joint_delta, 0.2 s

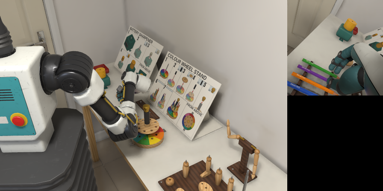R joints 14 19 89 53 -64 -33, 523 -239 888, 10 26 -96, 84 49 22, 14, tips 15 32 124, 23 61 125, 6 61 125, -10 40 66, -21 39 60. Torso joints 451. Base. Camera -733 -423 1746, 83 5 -55, 2 -100 -5

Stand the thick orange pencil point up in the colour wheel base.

R508480443500529455500t500500500i500500500m500500500r500501500l500500500 B500500500
